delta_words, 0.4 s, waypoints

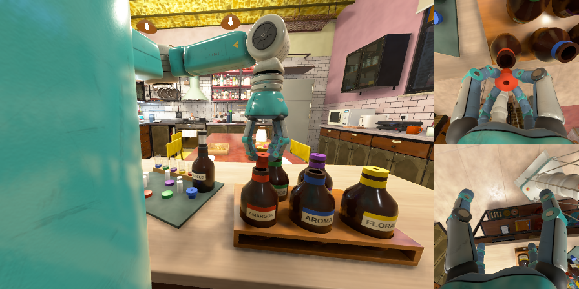R 350 -8 -229, 0 100 0, -51 0 86, 126, tips 0 -73 123, 72 0 123, 0 72 123, -72 0 123. L 99 83 304, 1 100 -1, 86 0 51, 31, tips 0 22 122, 22 0 121, 0 -23 122, -23 0 122. Base. Head 59 12. Camera 296, 0 20 98, 100 0 0

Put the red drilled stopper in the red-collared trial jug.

R right 0t500500500i500500500m500500500r500500500 L right 1 down 2 away 6 tipaway 0 close 15t500478488i470500482m500532480r531500481 B500500500
